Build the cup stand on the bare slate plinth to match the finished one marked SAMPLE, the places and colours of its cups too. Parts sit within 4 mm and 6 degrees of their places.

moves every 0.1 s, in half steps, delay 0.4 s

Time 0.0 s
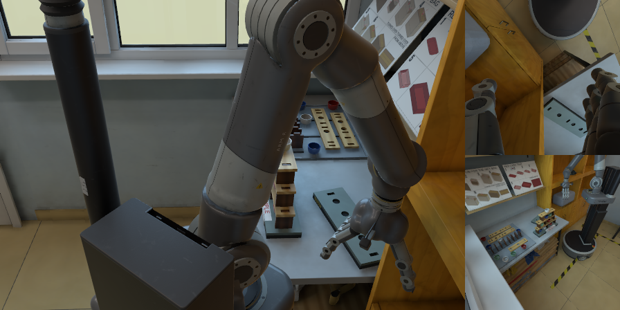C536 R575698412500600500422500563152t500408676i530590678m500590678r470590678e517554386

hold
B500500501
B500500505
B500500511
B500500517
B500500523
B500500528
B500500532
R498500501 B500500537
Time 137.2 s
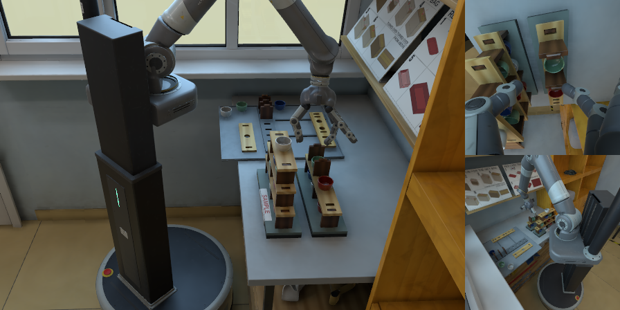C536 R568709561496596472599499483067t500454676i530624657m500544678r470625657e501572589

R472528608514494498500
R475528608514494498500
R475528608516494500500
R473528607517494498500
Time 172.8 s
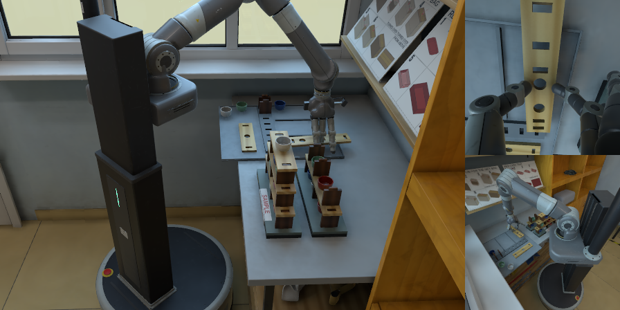C536 R586738612502600500511500401033t500470675i530609669m500526677r470616665e513598627

R494430408499446504500i500497501m500476491
R507440395499446502500t500517494i500497502m500475490r500504497
R516452390499446502500t500518494i500496502m500474490
R521462388500448503500t500519494i500497502m500473489r500504497
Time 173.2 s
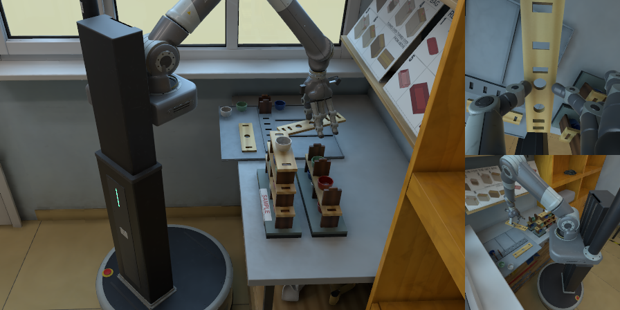C536 R579717603503600500543499410033t500470675i530607670m500526677r470609670e504580616

R526474385499452502500t500519493i500497502m500472488
R527482383499452502500t500520493i500497501m500470488r500503498
R526496385499452502500
R526508385497452500500t500522492i500497501m500468486r500503498
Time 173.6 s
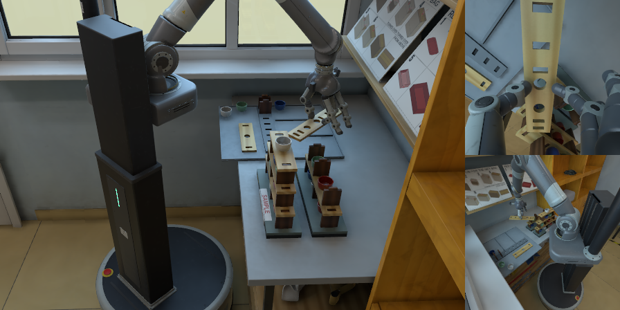C536 R580704580502600500577499436033t500470675i530603672m500526677r470608670e504576599

R521516394498454499500
R514522409498458499500t500523492i500498501m500466485r500501499
R507524431498466499500t500524491i500498502m500465484
R504520454498476499500
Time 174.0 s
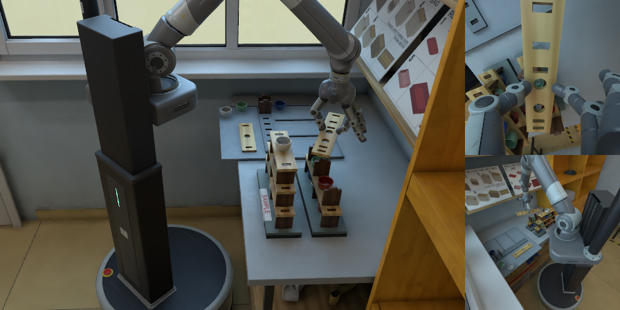C536 R586702554500600500595500469033t500470675i530600673m500526677r470608670e510580584

R500510477498488499500i500497502m500464483r500502499
hold
hold
hold
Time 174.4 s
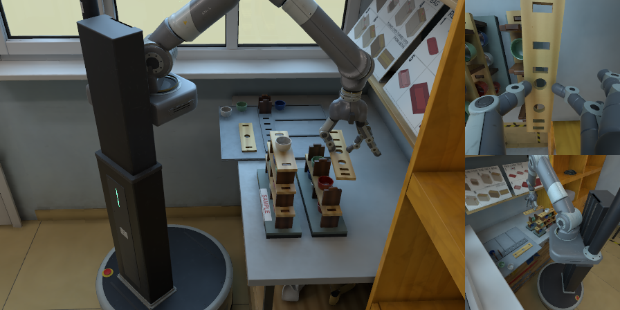C536 R589707535500600500600500498033t500470675i530598675m500526677r470606672e515585573

R483502499500500500500
R464504500
R454506499
R456508501
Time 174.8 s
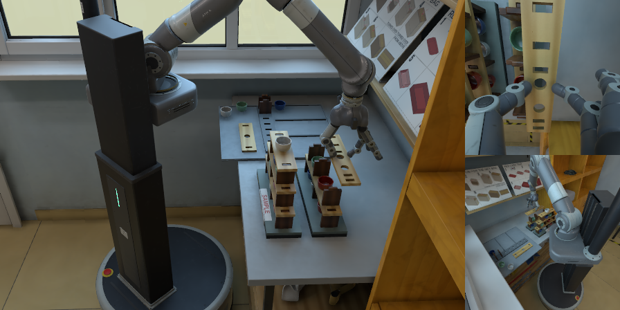C536 R589708534501600500600499502033t500470675i530596676m500526677r470608670e515586572

R467510499
R480510499
R492508501502500501500
hold
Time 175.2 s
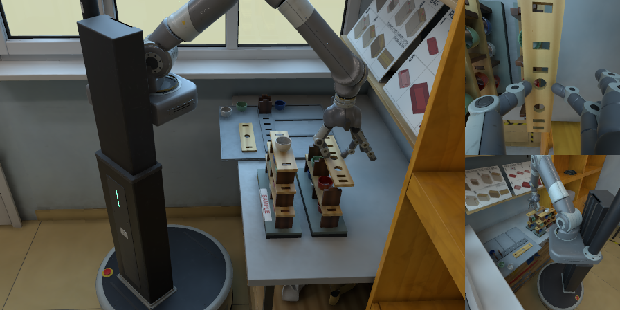C536 R582709533501600500600499502033t500470675i530596676m500526677r470608670e510581572

hold
hold
hold
R498502499
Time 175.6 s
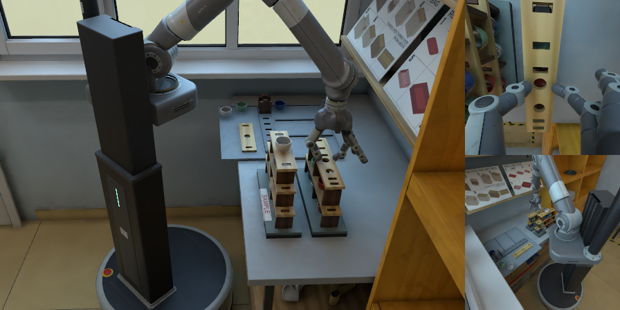C536 R578711533501600500600499502033t500470675i530596676m500526677r470608670e510581572

R496506499500502500500
R497510500
R499510502
R500510500
R500510500
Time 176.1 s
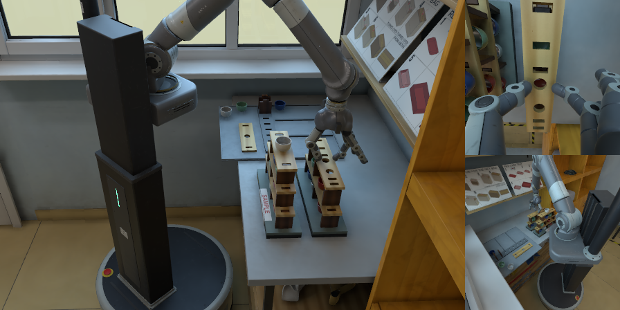C536 R578711533500600500600500502033t500470675i530596676m500526677r470608670e510581572

R500506500
R500502500
hold
hold
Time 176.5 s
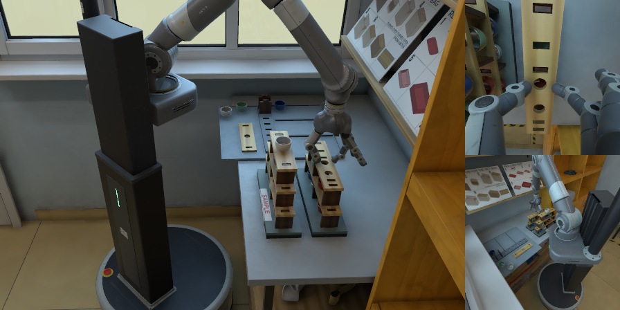C536 R578714533500600500600500501033t500470675i530596676m500526677r470608670e511582571

Rt500523491i500500499m500466484
R498500499t500512496i500511494m500481493r500506496
Rt500497499i500521487m500502499r500511491
R499496502t500489501i500522487m500512501r500510492
R498484506t500488501i500516489m500515501r500508493
R496472515i500512491r500509493
R490472541503500500500t500495500m500505500
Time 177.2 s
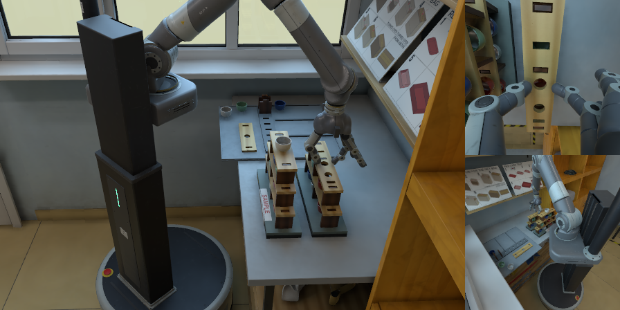C536 R578714533501600500600499501033t500470675i530600674m500526677r470611669e511582571

R483478569507500501500t500496500i500505496m500503500
R477488592509500502500t500494500m500505500
R474496610509500502500t500495500
R473506617510500500500
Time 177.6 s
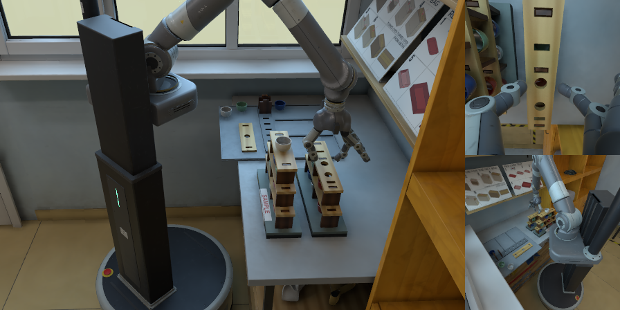C536 R577710536501600501600499501057t500459676i530622659m500539678r470622659e508578574

R472512618510500500500
R471516616510498500500
R471520616512498502500
R470522617512500502500
